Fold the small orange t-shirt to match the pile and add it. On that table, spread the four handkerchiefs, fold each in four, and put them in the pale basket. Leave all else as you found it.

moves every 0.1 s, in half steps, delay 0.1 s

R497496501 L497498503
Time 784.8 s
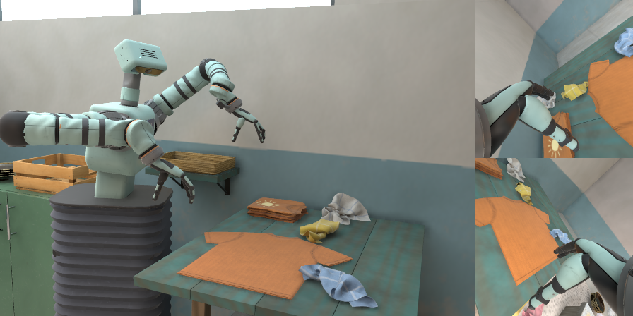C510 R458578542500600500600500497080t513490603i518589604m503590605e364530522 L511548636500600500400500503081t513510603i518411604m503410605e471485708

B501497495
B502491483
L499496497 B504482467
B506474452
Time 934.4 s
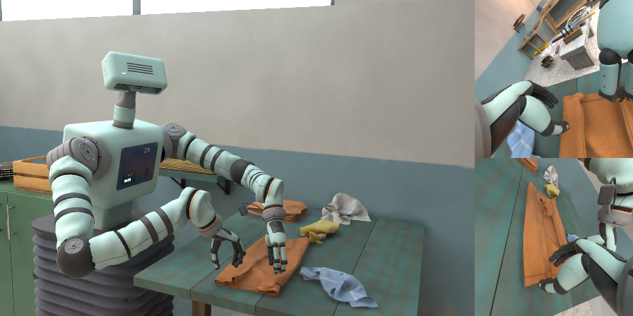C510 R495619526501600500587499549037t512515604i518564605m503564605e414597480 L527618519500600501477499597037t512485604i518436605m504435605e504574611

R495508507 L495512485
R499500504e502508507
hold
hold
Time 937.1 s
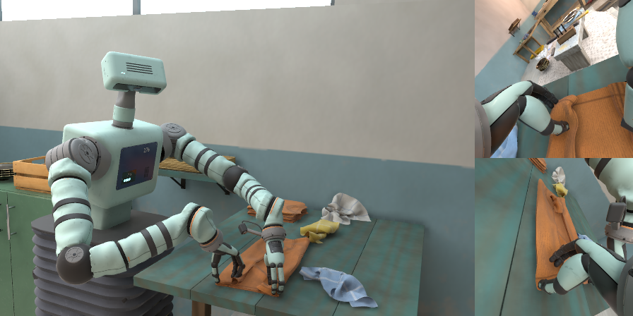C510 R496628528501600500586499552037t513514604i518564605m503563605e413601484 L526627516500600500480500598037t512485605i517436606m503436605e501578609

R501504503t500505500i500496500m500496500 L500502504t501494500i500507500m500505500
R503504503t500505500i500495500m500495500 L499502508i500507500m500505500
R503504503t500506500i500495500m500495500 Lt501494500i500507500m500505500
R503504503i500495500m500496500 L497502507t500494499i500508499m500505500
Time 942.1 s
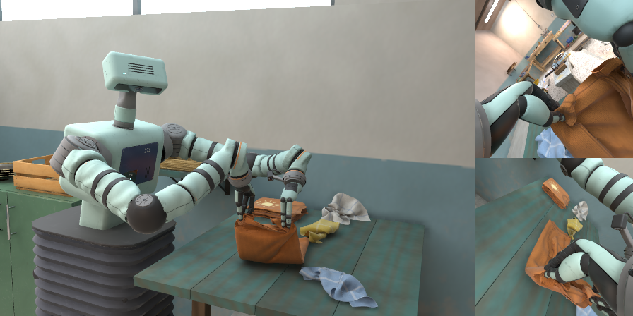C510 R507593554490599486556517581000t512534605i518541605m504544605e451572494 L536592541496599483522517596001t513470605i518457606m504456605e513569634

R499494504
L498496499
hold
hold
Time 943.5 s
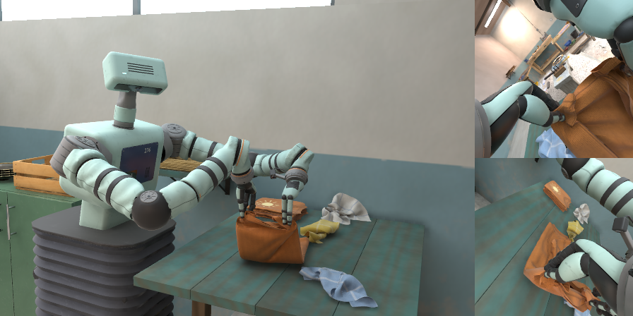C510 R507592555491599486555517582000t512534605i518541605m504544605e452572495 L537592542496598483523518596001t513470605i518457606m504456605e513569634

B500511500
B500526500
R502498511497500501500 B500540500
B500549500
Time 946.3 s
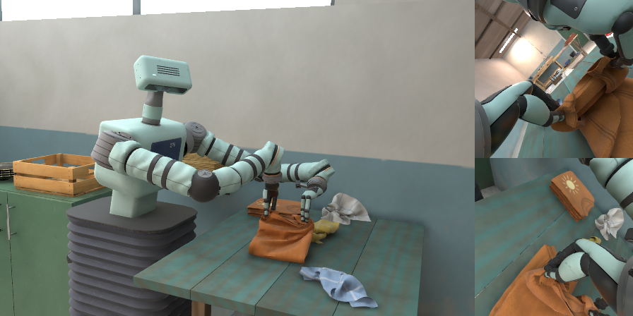C510 R528607603482591461536542583000t512534605i518541605m504544605e478570551 L557607590484592464537539584000t514470605i518457606m504456606e524583675

R507536522488492504500 L507536522490510505500
R504528517489492502500 L504530517492508503500
R502518511493494502500 L502520511495504502500
R498508506 L498508506
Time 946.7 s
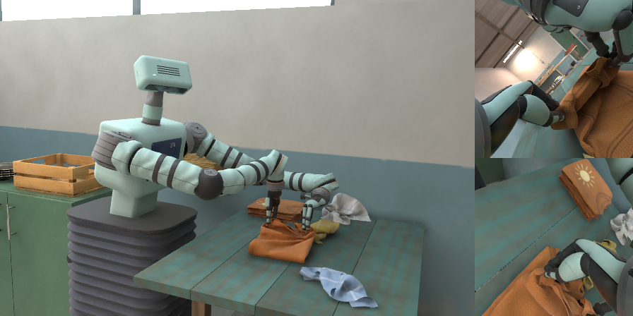C510 R530614608482586452529551581000t512534605i518541605m504544605e480571560 L559614595478589459541546579000t514470605i518457606m504456606e523585673

hold
hold
hold
hold
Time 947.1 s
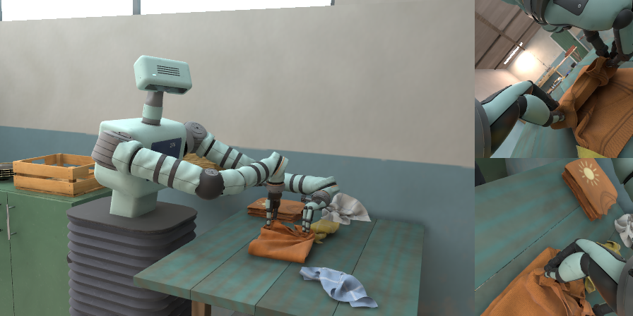C510 R530615608482586452529551581000t512534605i518541605m504544605e480571560 L559615595478588459541547578000t514470605i518457606m504456606e522586673

R498498499498500499500
hold
L494494500
hold
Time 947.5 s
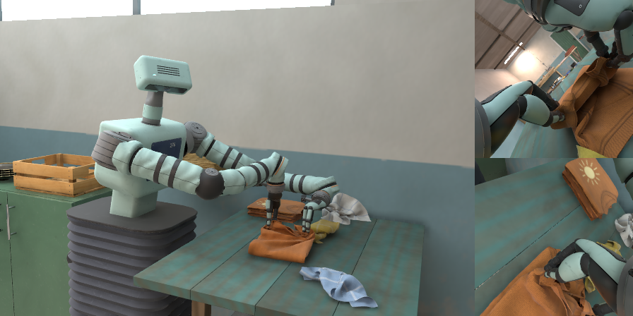C510 R530615608482586451529552580000t512534605i518541605m504544605e480571560 L559615595478588459541547578000t514470605i518457606m504456606e522586673

R496496499 L496496499
hold
hold
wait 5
R496500500500498500500 L496500500498502499500
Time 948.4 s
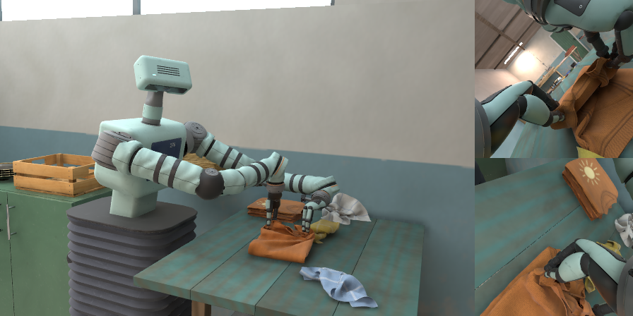C510 R530615608482586451529552580000t512534605i518541605m504544605e480571560 L559615595478588459541547578000t514469605i518457606m504456606e522586673

R495504502498496499500 L498504499498504499500
R494508504497494501500 L498508499500506500500
R493510506497494501500 L498512499499506502500
R493512506496494500500 L498514499497506501500
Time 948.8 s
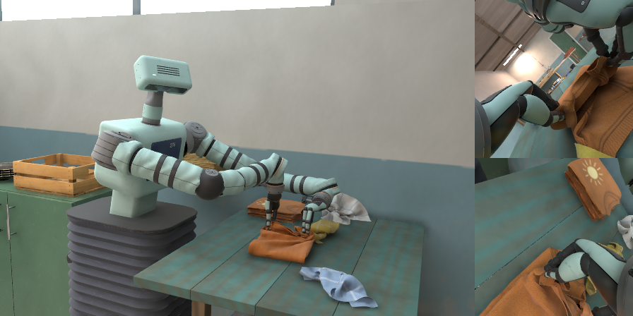C510 R530617609484585450526553581000t512534605i518541605m504544605e480572562 L559617595476588459543548577000t514469605i518457606m504456606e522585669

R493514506496494500500 L498512499498506499500
R493512508496494500500 L498512499498506499500
R493512508496492500500 L498512499500506500500
R494508504497494501500 L498508499500506500500
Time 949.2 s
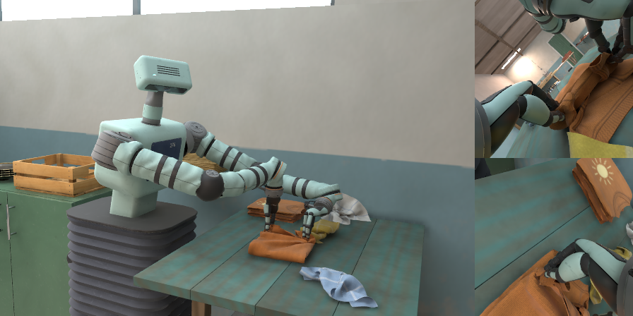C510 R529621611486583446522556580000t512534605i518541605m504544605e480573565 L560621595474587458546550573000t514469605i518457606m504456606e523582663

R495504502497496501500 L496504499500504500500
R495502502 L492500499500502500500
R496498500
hold
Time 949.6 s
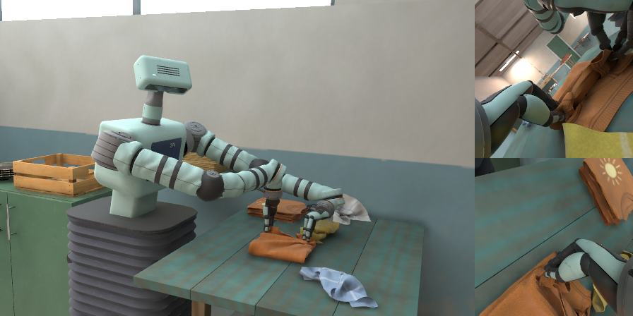C510 R528622611486582444519557580000t512534605i518541605m504544605e480573566 L560623594472587458548550572000t514469605i518457606m504456606e523579659

hold
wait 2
R494496498
hold
hold
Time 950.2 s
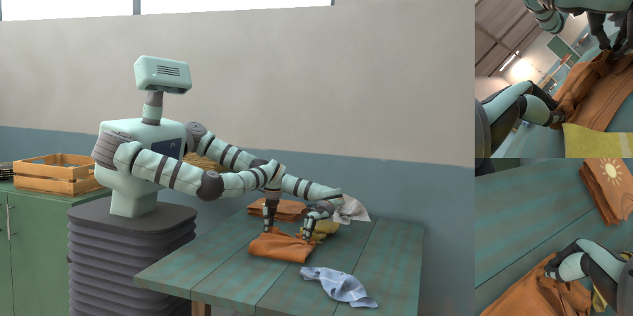C510 R528622611486582444520557580000t512534605i518541605m504544605e480574565 L560623595472587459548550572000t514469605i518456606m504456606e523579659

hold
Rt506534479i497478487m500489493 Lt504463479i497525486m500512493
Rt503516492i499494496m500500498 Lt501481491i499509495m500500497
Rt501492499i500513500m499512500 Lt499504498i500489500m499487499
Rt501483500i500518501m499514500 Lt499513500i499484500m498484500
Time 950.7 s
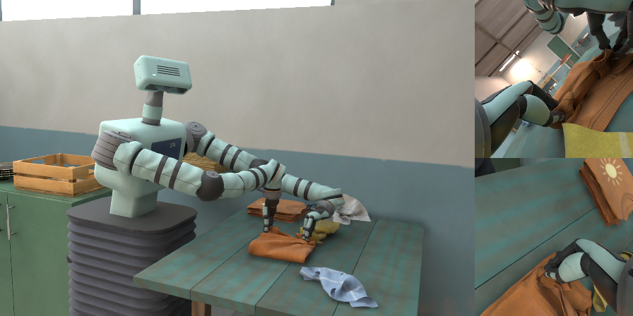C510 R528622611486582444519557580000t511535603i518544605m504548605e480574565 L560623595472587459548550572004t514468604i519453606m504451605e523579659

Rt502480501i499520500m499515501 Lt499516500i499483498m499485500
Rt500487501i499511500m500508501 Li499490499m499493500
Rt500496500i500504500m500503500 Lt500505500i500497500m500498500
Lt500501500
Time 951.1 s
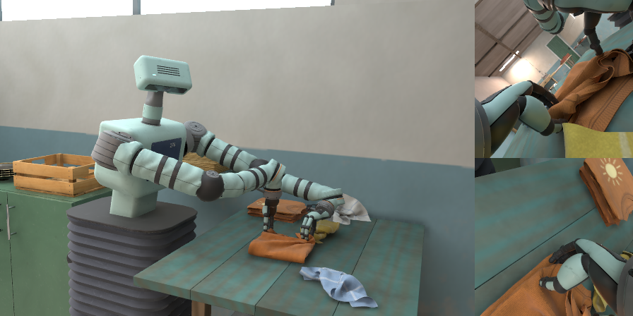C510 R528622611486582444519557580032t513517604i518562606m504561605e480573565 L560623595472587459548550572033t513483604i518438605m503438605e523579659

Ri500499500
Lt500499500m500501500
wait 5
R496498499504502500500 L493494502503498499500
R496496499510504497500 L493494502504496495500
R498496499512504496500 L492496503507496494500
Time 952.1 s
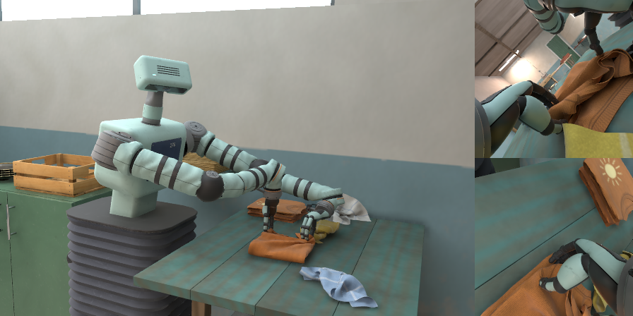C510 R528622611486583446520555581031t513517604i518561605m504561605e479574564 L560623595473587459548549573031t513482604i518439606m503439605e523581662

R501496503517506494500 L495496509509494493500
R503498508523510492500 L497496514513490490500
R505500515527510491500 L500496522513486488500e495524545
R507498520527510491500 L502496527514486486500
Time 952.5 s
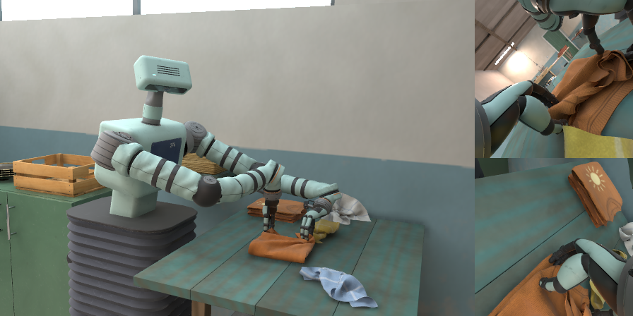C510 R529623613488591460528542586031t513517604i518561605m504561605e477579559 L560623597482592466546539580031t513482604i518439606m503439605e522586672

R508498523527512491500 L504496529514486486500
R510496525527512491500 L503494531513486488500
R509488527526512489500 L503484531513484488500
R507478526524510488500 L501470530513480488500
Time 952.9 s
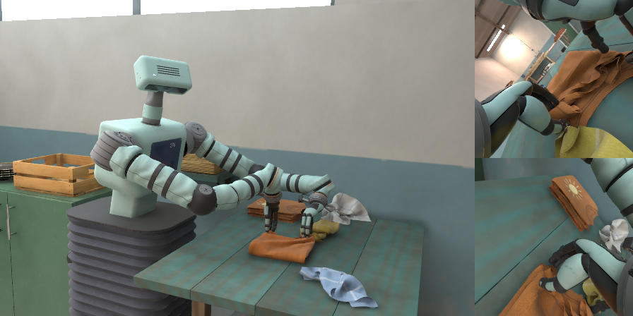C510 R532623619492598481538521590031t513517604i518561605m504561605e474584558 L562622604495597475540525588031t513482604i518439606m503439605e521588684

R501470520519512490500e489518496 L495464524512480492500
R493466508513514494500 L488462515510480495500
R486462499510516495500 L480460507507480498500
R481458493507518494500 L477458504507482498500
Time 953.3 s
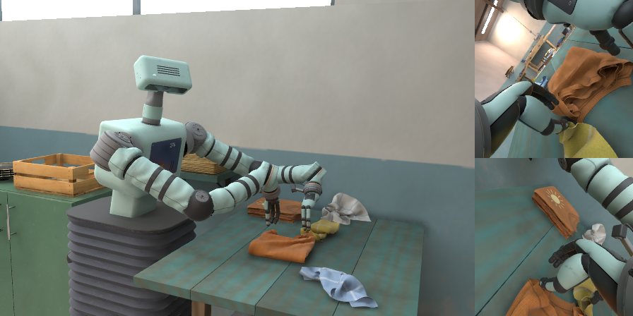C510 R532616623497600494548507588031t513517604i518561605m504561605e472586555 L561615609505599483526515595031t513482604i518439606m503439605e521585694

R475454488506518496500e499478459 L473456504507482498500
R466448482505516498500e498470450 L466452504504480500500
R466452478505514498500e493480457 L467454502504484500500
R470460478504512500500e492490467 L472464500504488500500
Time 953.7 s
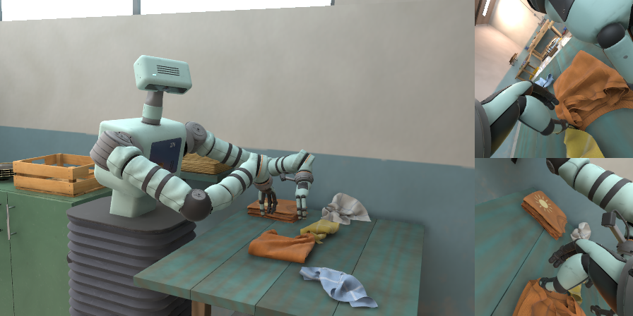C510 R526606620500600499559501581031t513517604i518561605m504561605e471582545 L555606610508599489511510599031t513482604i518439606m503439605e522580700

R479474483502506501500e495494479 L483476500502492501500
R490488492 L491488501
R496496499500500500500
hold
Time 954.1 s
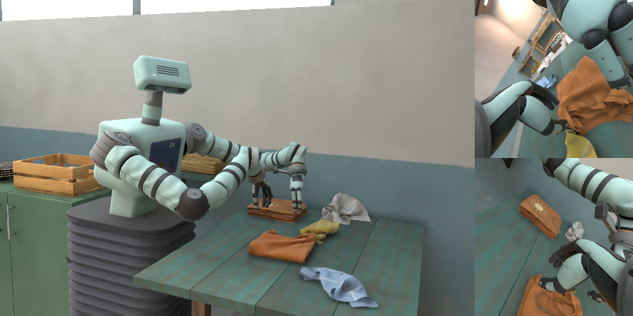C510 R523602618500600500563500578031t513517604i518561605m504561605e470581542 L553602611509599491507509599031t513482604i518439606m503439605e522578701

hold
R494496489500502500500 L493496495504494501500t500495500i500506500m500505500
R487494478500506500500 L491498490509488504500t500490500i500511500m500511500
R481494465500508500500 L487498484512482507500t500496500i500504499m500501500
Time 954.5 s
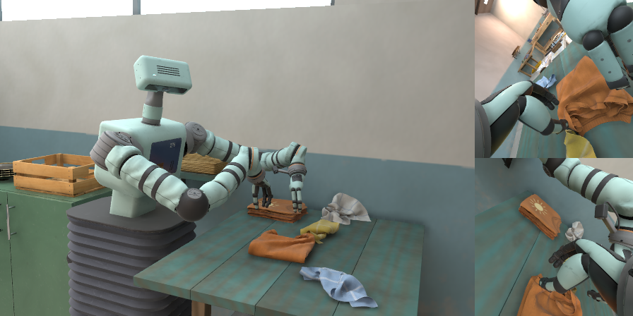C510 R523602616500600500564500577031t513517604i518561605m504561605e469581539 L552602610508599493503507600026t513480604i518442606m503442605e523577700

R477494455500510500500 L481498482514476508500t501483495i500511496m500505498
R475492449500512500500 L481496482514474508500t500498500i500503500m500504500
R475492449500512500500 L482498480516476508500t500500501m500504501
R475494447499510502500 L482500480516476508500t499503502m500502501
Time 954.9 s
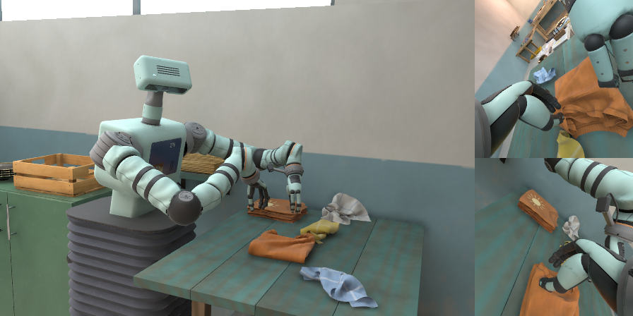C510 R518601606501600500570499571031t513517604i518561605m504561605e463581530 L549602607502600505485496599008t513470603i518450605m503448605e526573695

R476494446499510502500 L482500480516474508500t501489496i499508497m500504498
R476494446500512500500e464502460 L482500480516474508500t500499500i500501500m500501500
R474494445500512500500e461502461 L482500480514476508500
R472492444499510502500e460498461 L482500480514476508500
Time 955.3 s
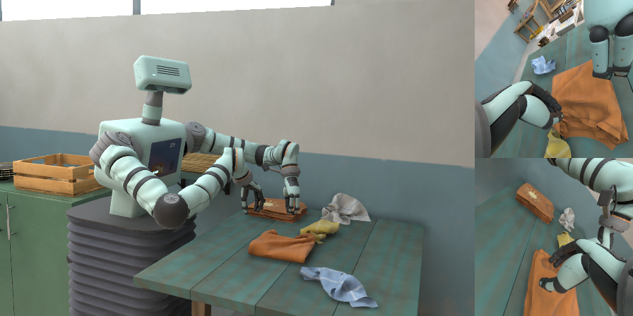C510 R513600594501600500576499565031t513517604i518561605m504561605e455581520 L545603603493598517467482593003t513467603i517453604m503451605e529568688

R472492444499510502500 L484502481516474508500
R472494444500512500500 L484504481516474508500i500499500
R473494442500512500500 L484504481517474507500
R473494442499512502500 L482502480516476508500
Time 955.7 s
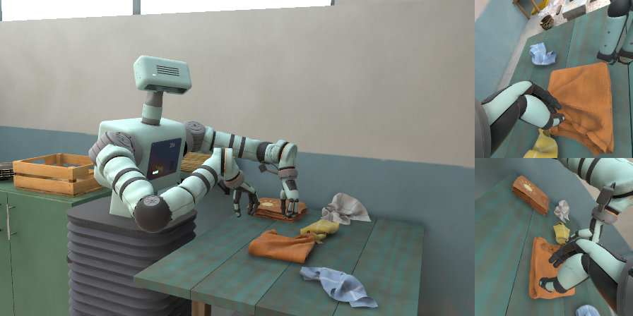C510 R507599581501600501581499558031t513517604i518561605m504561605e444580511 L542604599482595526451469581008t513471604i518450605m503450605e530563678

R471492442499512502500 L483504478514476508500
R471492437500512500500e443492471 L485506479512476507500
R472492433500514500500 L482508480510476508500
R473492425497518501500 L481514478507476509500
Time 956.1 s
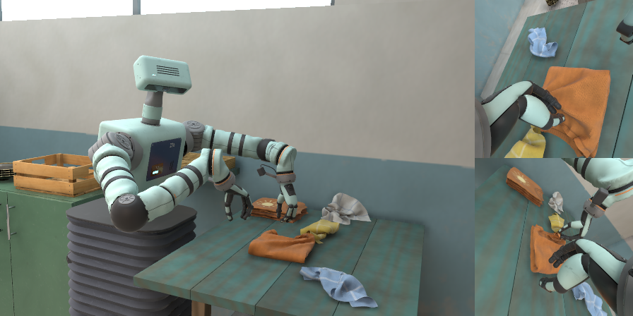C510 R501598567501600501587499550031t513517604i518561605m504561605e431577504 L538606594471590532439457567009t513471604i518450605m503450605e530560669

R472492418497520501500 L482518476507476509500
R473492414500518500500 L482522476507476509500
R477492411500518500500e429482485 L482526476505478508500
R479492417499520502500 L483528478505478508500
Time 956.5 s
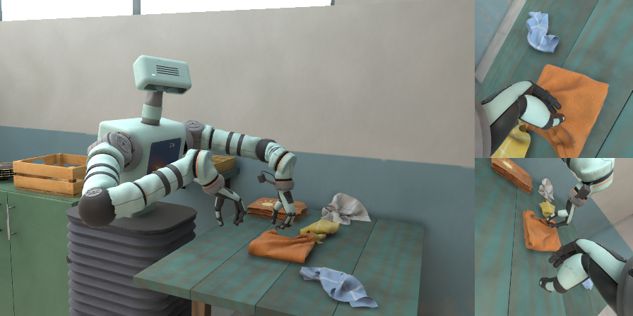C510 R495597548501600501593499537031t513517604i518561605m504561605e413572498 L534611588458586530432448552009t513471604i518450605m503450605e528561661

R482492426499520502500 L484530481505476508500
R486494441498518499500 L490528487506476507500
R490496455498518499500 L493526495506478507500
R494496472499514502500 L497524501502486505500
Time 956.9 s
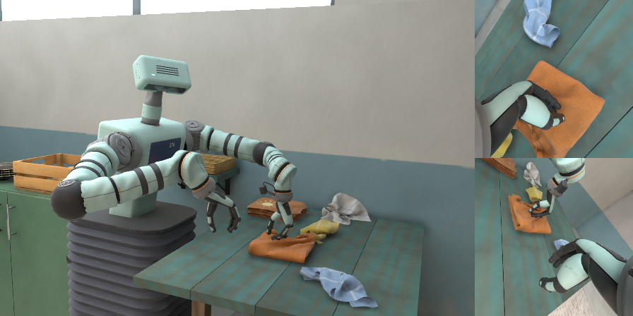C510 R492596532501600501597499523031t513517604i518561605m504561605e403567497 L531618584448581526427442536009t513471604i518450605m503450605e526563655

R495496485499508502500 L500524506
R497496492498504499500 L503522514
R498496495498504499500 L505520519500500500500
R497498497 L507512520
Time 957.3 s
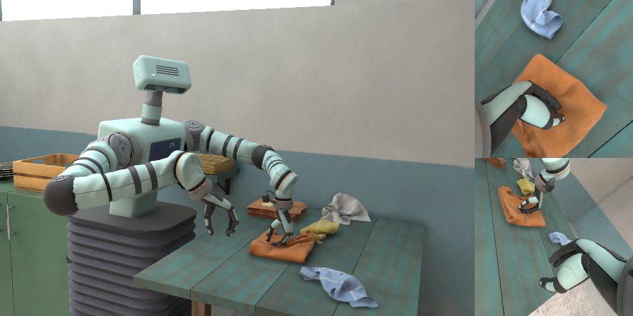C510 R491596528500600500599500517031t513517604i518561605m504561605e401565497 L531624585445580524427440532008t513471604i518450605m503451605e526567657

R497498497500502500500 L507504522m500499500
R498496495500502500500 L509500527
R498496495500502500500 L513500533m500497501
R498496495500502500500 L515500538
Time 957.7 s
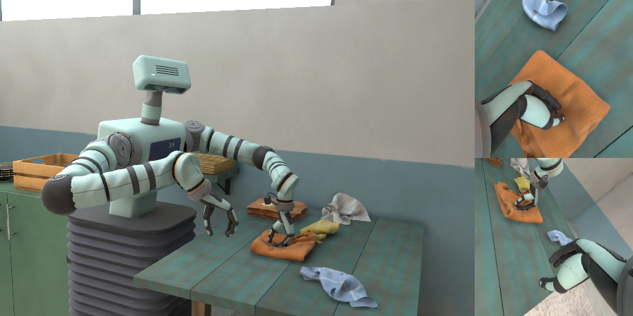C510 R491596527500600500599500515031t513517604i518561605m504561605e400565497 L533625590445580525427440532007t513471604i518451605m504452604e527567662

R498496495 L516500543m500496501
R497496497498502499500 L519500546i500498501
R497498497 L520500548m499496502
R497498497500502500500 L519500550m499495502
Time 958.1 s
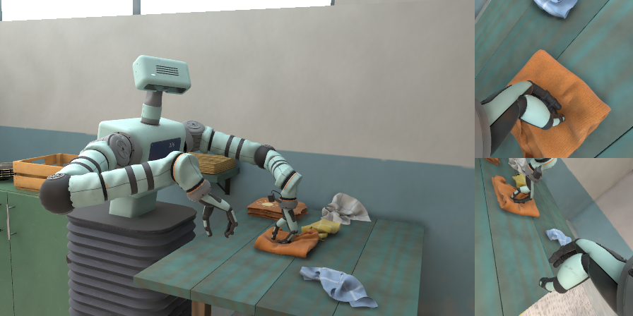C510 R490596525501600500599499514031t513517604i518561605m504561605e399564497 L537625599445580524427440533008t513471604i518451605m504452604e529567670

R498498495 L519500550e502508539
R497496497500502500500 L520500548
R497496497 L520500548
R499496497500502500500 L517500545i501498500m500495502
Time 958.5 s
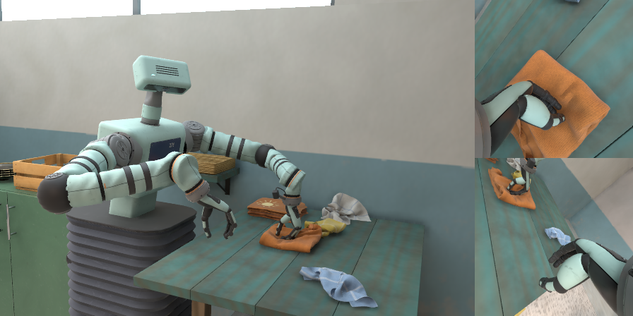C510 R490596524500600500599499513031t513517604i518561605m504561605e398564497 L541625608445580524427440533008t513471604i518450606m503451605e529567679

R498496499 L516500541
R498496499 L513500537
R498496499500502500500 L511500532m499495502
L509496527500504500500
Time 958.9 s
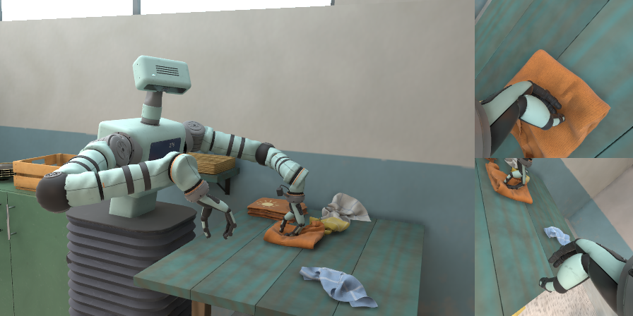C510 R489596523500600501599499512031t513517604i518561605m504561605e397563497 L545625616445580524427440532009t513471604i518450605m504451605e529567685

L507486522499510497500m499495502
L502464516496516494500i500499500
L502446511497520492500i499500500
L501448509498518495500i499501500m500500499
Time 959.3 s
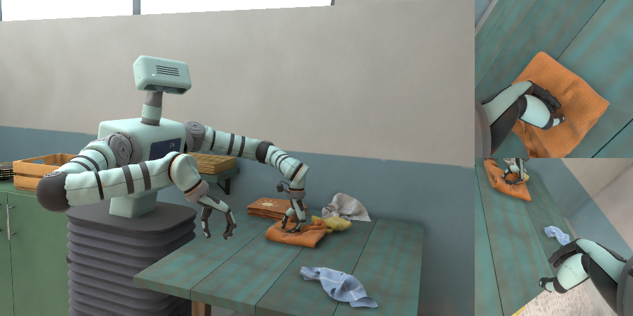C510 R490596523500600501599500511031t513517604i518561605m504561605e397563497 L546620620451582528428443540011t513471604i518449605m503446607e529563690

L500458506497512497500m501503498
L499476502499506497500i500501500m501504499
R499498502 L499490502
hold
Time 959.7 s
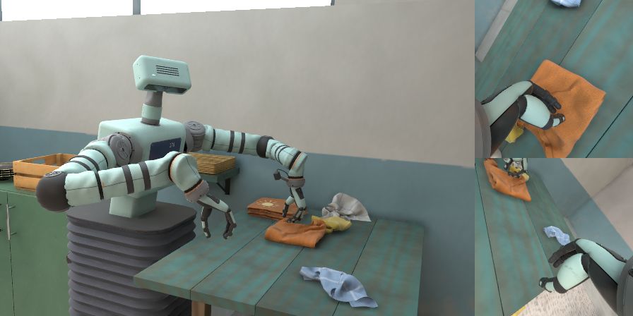C510 R489596523500600501599500511031t513517604i518561605m504561605e397563497 L547613621455584530430446547009t513471604i518450605m504449606e530560691

hold
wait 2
R499496504 L499498502
hold
R499498504
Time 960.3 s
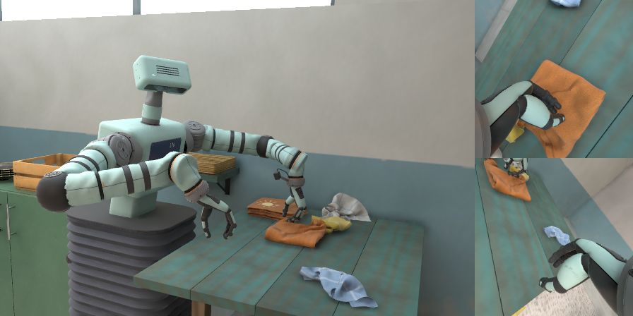C510 R490596523500600501599500511031t513517604i518561605m504561605e397563497 L547613621455584530430446546009t513471604i518450605m504450606e530560691

L499498504
hold
R499496502
B500496500
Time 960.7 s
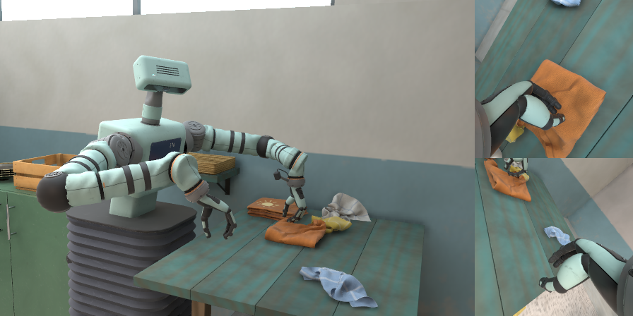C510 R490596523500600501599500511031t513517604i518561605m504561605e397563497 L547613621455584530430446546009t513471604i518450605m504450606e530560691

B500484500
B500470500
B500463500
B500467500
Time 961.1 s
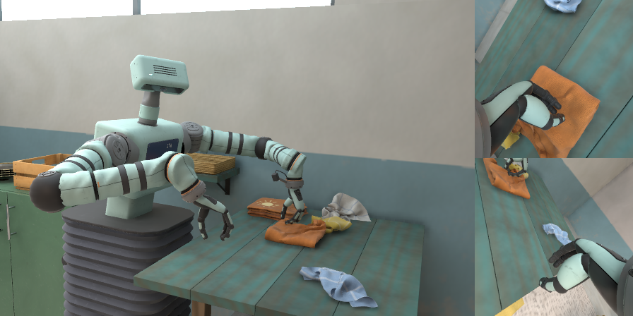C510 R485596514500600500599500511031t513517604i518561605m504561605e393563486 L542613611455584530430446546009t513471604i518450605m504450606e525560680

B500480500
R503492514497500501500
hold
hold
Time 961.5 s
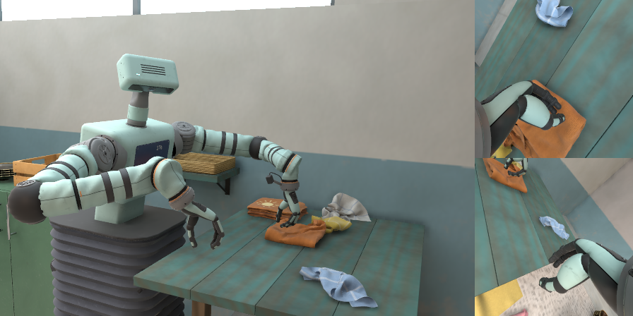C510 R483596509500600500599500511031t513517604i518561605m504561605e392563482 L541613607455584530430446546009t513471604i518450605m504450606e523560677

hold
hold
hold
hold
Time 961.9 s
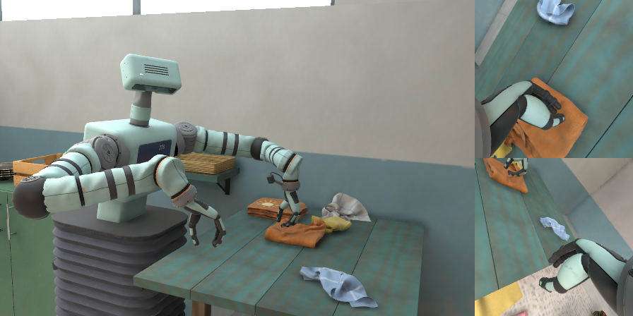C510 R483596508500600501599500511031t513517604i518561605m504561605e391563482 L540613606455584531430446546009t513471604i518450605m504450606e523560676

hold
hold
Lt500501501i500499500m500499500
L498496499498506499500t500507501i500494500m500493500
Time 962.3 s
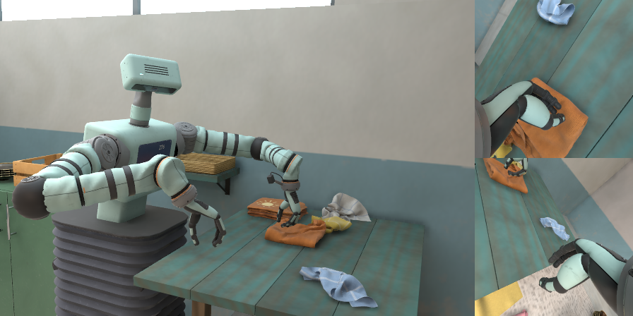C510 R483596509500600500599500511031t513517604i518561605m504561605e391563482 L540613607455584530430446546009t513471604i518450605m504450606e523560676

L501496498496514499500t500512500i500488500m500488500
L503498499493520495500
L503498499491526495500
L502496501491530496500t500503500
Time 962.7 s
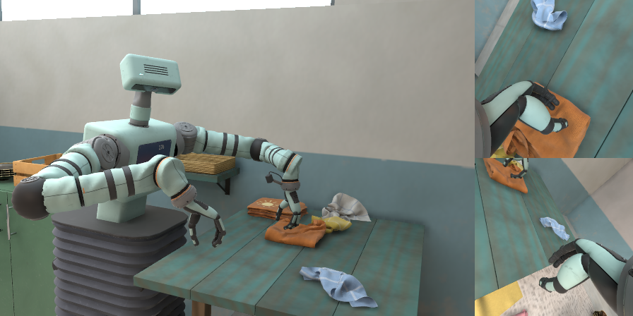C510 R483596509500600500599500511031t513517604i518561605m504561605e391563482 L541613606462586533437450559032t513482604i518438605m504439606e523562677

L503496499491530496500
L503498499491528496500
L503498499491528496500
L503496499491528495500
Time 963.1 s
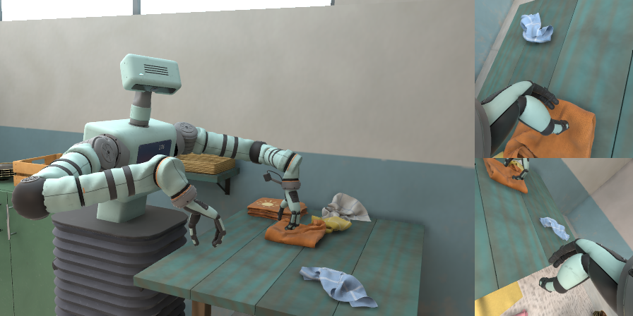C510 R483596509500600500599500511031t513517604i518561605m504561605e391563482 L543613605472590534451456575034t512484605i518438605m504438606e522565679

L503496499491528495500
L503498499491530496500
L503498499491530496500
L503498499491528495500
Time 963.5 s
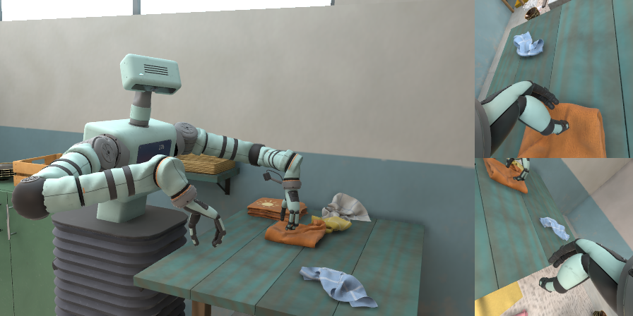C510 R483596509500600500599500511031t513517604i518561605m504561605e391563482 L544613605483593533468463587034t512484605i518438605m504438606e521568680

L500498500491528495500
L500498500491528496500
L503498499491528496500
L503498499491530496500
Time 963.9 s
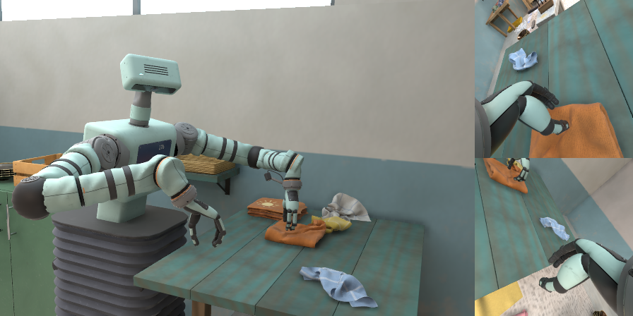C510 R483596509500600500599500511031t513517604i518561605m504561605e391563482 L545613604493595529487470595034t512484605i518438605m504438606e520571681

L502498501491530496500
L502498501491528496500
L501502498493528497500
L501506498492528499500
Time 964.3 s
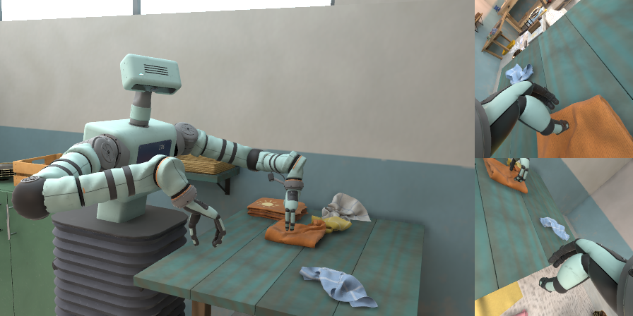C510 R483596509500600500599500511031t513517604i518561605m504561605e391563482 L546614603502597523509477597034t512484605i518438605m504438606e519573681

L503512499491528501500
L503520499491530501500
L503522499491528501500
L503520499493524502500
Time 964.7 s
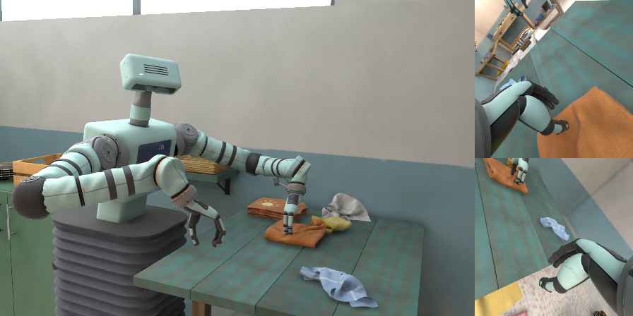C510 R483596509500600500599500511031t513517604i518561605m504561605e391563482 L547618602505599516531484594034t512484605i518438605m504438606e518578679

L500520500495520502500
L497518501497512501500
L497514501
L499514502
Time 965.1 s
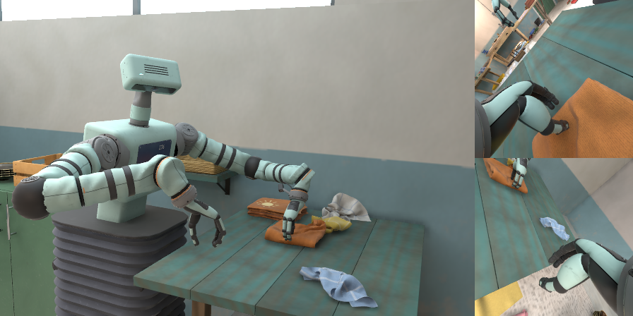C510 R483596509500600500599500511031t513517604i518561605m504561605e391563482 L547623602505599513540486591034t512484605i518438605m504438606e517580677

L499514502
L497514501
L497512501
L499510502
